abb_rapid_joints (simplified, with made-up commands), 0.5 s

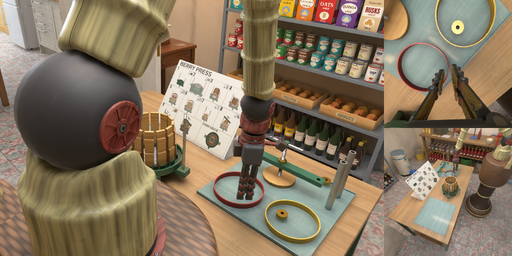R joints -1 35 36 93 0 16 -123, 545 10 77, 0 0 -100, -82 -57 0, 19. Torso joints 396. Base. Camera -144 -268 678, 72 50 -48, 59 -81 4
MoveAbsJ [-1.0,35.4,35.6,93.0,-0.3,15.6,-123.2], v10, fine, tool0;
g_MoveTo 19.1;
Set_torso [395.8];
Set_base [0.0,0.0,0.0];

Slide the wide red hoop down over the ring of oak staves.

MoveAbsJ [-1.1,39.9,37.0,90.1,-0.3,12.4,-123.1], v100, fine, tool0;
